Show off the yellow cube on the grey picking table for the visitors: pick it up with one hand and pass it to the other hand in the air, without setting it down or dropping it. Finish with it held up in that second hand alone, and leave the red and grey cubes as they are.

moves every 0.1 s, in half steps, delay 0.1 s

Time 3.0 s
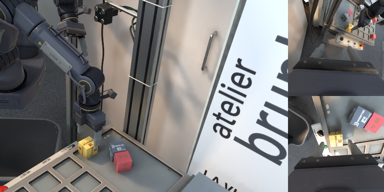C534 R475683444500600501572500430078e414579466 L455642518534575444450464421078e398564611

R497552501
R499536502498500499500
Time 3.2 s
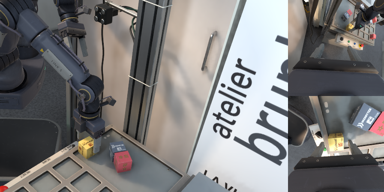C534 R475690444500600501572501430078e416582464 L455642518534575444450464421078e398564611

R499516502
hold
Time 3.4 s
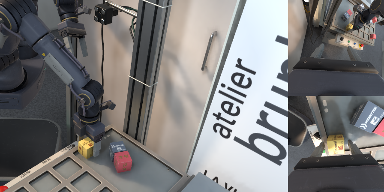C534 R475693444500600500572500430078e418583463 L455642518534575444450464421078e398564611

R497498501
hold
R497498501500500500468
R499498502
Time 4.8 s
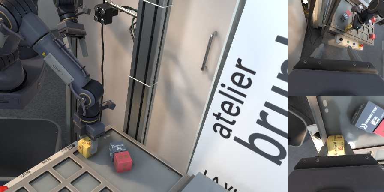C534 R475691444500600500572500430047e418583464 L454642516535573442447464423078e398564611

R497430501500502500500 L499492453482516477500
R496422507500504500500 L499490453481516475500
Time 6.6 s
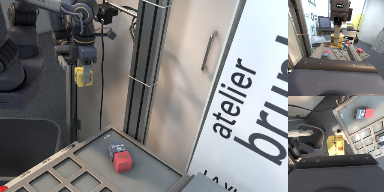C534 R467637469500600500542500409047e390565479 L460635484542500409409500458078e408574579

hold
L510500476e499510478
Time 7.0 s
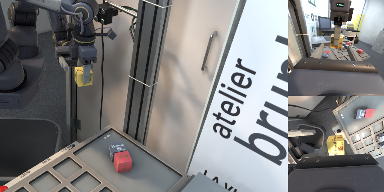C534 R467637469500600500542500409047e390565479 L461635481542500409409500458078e408575577

L529500432500498500500
L523498444
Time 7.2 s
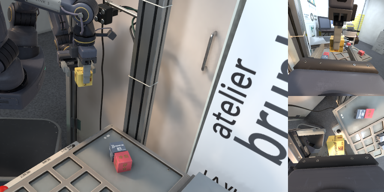C534 R467637469500600500542500409047e390565479 L465635473542500409409500458078e409578573

L517498461
L508498482
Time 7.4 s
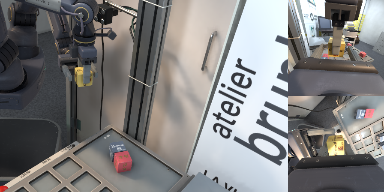C534 R467637469500600500542500409047e390565479 L467635468542500409409500458078e410581569

L502498494
hold
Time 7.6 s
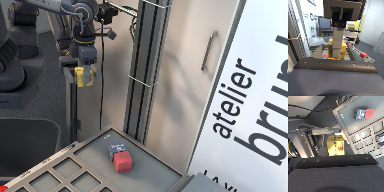C534 R467637469500600500542500409047e390565479 L468635466542500409409500458078e411582567

hold
L497498501500500500468
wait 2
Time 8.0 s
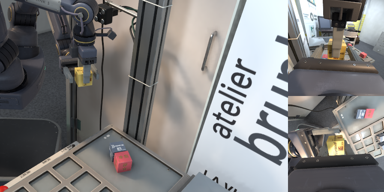C534 R467637469500600500542500409047e390565479 L468635466542500409409500458078e411582567

hold
hold
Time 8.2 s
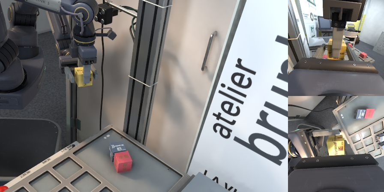C534 R467637469500600500542500409047e390565479 L468635466542500409409500458063e411582567

hold
L499498504500500500497
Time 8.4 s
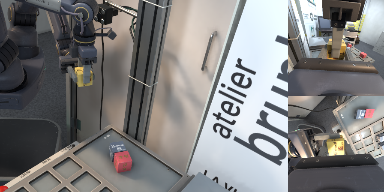C534 R467637469500600500542500409047e390565479 L468635466542500409409500458048e411582567

hold
hold
R497498501500500500527
L499498502
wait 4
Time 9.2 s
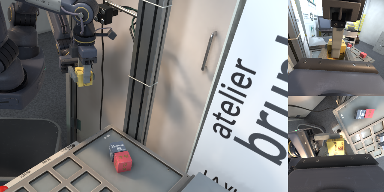C534 R467637469500600500542500409047e390565479 L468635466542500409409500458048e411582568

hold
hold
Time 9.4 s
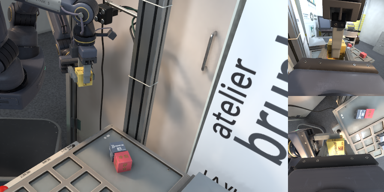C534 R467637469500600500542500409054e390565479 L468635466542500409409500458047e411582568

hold
hold
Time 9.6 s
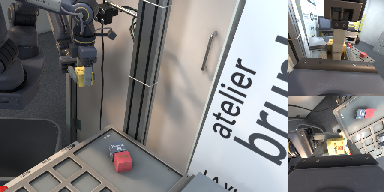C534 R467637469500600500542500409074e390565479 L468635466542500409409500458047e411582568

hold
hold
R497468501
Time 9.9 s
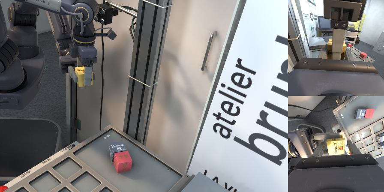C534 R467637469500600500542500409074e390565479 L468635466542500409409500458047e411582568

R499438497
R504410489497500495500
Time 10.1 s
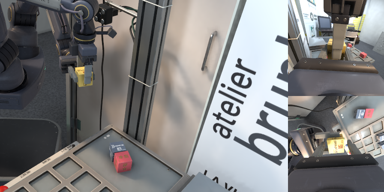C534 R467633469500600500542500409074e389565479 L468635466542500409409500458047e411582568

R509402478496500492500
R519404456496502488500
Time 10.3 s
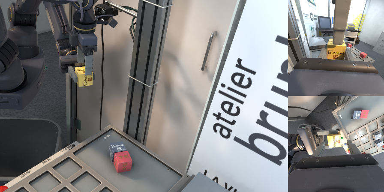C534 R467624468502600499542498409074e389565480 L468635466542500409409500458047e411582568

R528418434494502487500
R533438418492500487500
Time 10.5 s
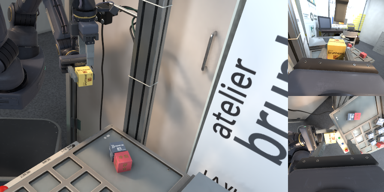C534 R470614462506600498541495409074e389565480 L468635466542500409409500458047e411582568

R535450413493500489500
R529466425494500492500
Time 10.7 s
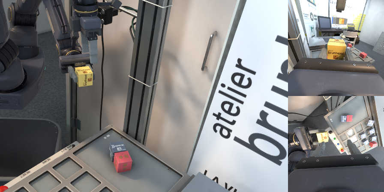C534 R473608453511599495541491409074e393566479 L468635466542500409409500458047e411582568

R521478442496500492500
R510488470
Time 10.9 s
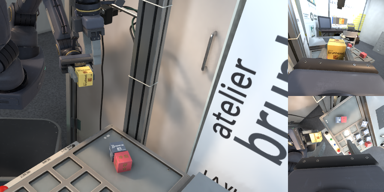C534 R477605446513599494541489410074e397568477 L468635466542500409409500458047e411582568

hold
hold
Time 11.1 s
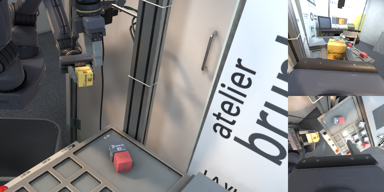C534 R477604443514599494541488410074e400568476 L468635466542500409409500458047e411582568

hold
hold
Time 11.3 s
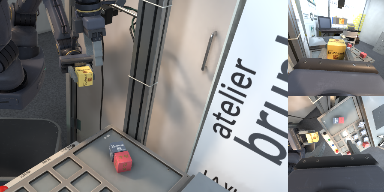C534 R477604443515599493541488410074e400568476 L468635466542500409409500458047e411582568

hold
hold
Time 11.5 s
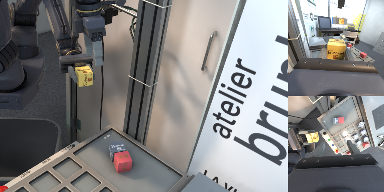C534 R477604443515599493541488410074e400568476 L468635466542500409409500458047e411582568

hold
hold
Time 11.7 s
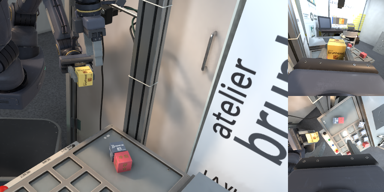C534 R477604443515599493541488410074e400568476 L468635466542500409409500458047e411582568

hold
hold
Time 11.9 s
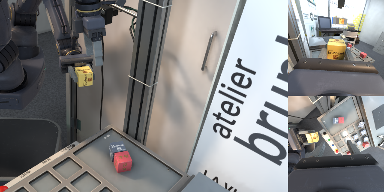C534 R477604443515599493541488410074e400568476 L468635466542500409409500458047e411582568

done
